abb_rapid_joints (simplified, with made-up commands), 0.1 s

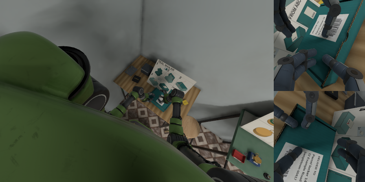R joints -19 6 83 20 -98 -9, 502 18 114, 36 53 -77, 82 21 53, 74, tips 0 -45 146, 12 45 147, -12 46 147. L joints -5 -13 95 31 -80 -10, 453 75 95, 64 -48 -60, -75 -23 -62, 12, tips 0 15 146, 12 -14 147, -12 -14 146. Torso joints 791. Base. Camera 82 33 974, 35 22 -91, 53 -85 0
T_ROB_R: MoveAbsJ [-18.6,6.4,82.9,20.0,-98.0,-9.3], v10, fine, tool0;
T_ROB_R: g_MoveTo 74.0;
T_ROB_R: Set_thumb [0.0,-45.5,145.6];
T_ROB_R: Set_index [11.5,45.3,146.9];
T_ROB_R: Set_middle [-11.5,45.9,146.9];
T_ROB_L: MoveAbsJ [-4.7,-13.4,95.1,31.1,-79.8,-9.6], v10, fine, tool0;
T_ROB_L: g_MoveTo 11.6;
T_ROB_L: Set_thumb [0.0,15.0,145.6];
T_ROB_L: Set_index [11.5,-13.8,146.6];
T_ROB_L: Set_middle [-11.5,-13.6,146.5];
Set_torso [790.9];
Set_base [0.0,0.0,0.0];

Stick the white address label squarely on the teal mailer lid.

T_ROB_R: MoveAbsJ [-19.6,4.3,84.7,20.2,-97.4,-8.4], v100, fine, tool0;
T_ROB_R: g_MoveTo 86.5;
T_ROB_R: Set_thumb [0.0,-57.9,144.7];
T_ROB_R: Set_index [11.5,45.6,146.9];
T_ROB_R: Set_middle [-11.5,45.9,146.8];
T_ROB_L: MoveAbsJ [-4.9,-13.2,94.6,30.8,-79.6,-9.4], v30, fine, tool0;
T_ROB_L: g_MoveTo 19.6;
T_ROB_L: Set_thumb [0.0,22.6,147.3];
T_ROB_L: Set_index [11.5,-14.4,146.5];
T_ROB_L: Set_middle [-11.5,-13.7,146.4];
Set_base [-0.2,0.0,0.0];
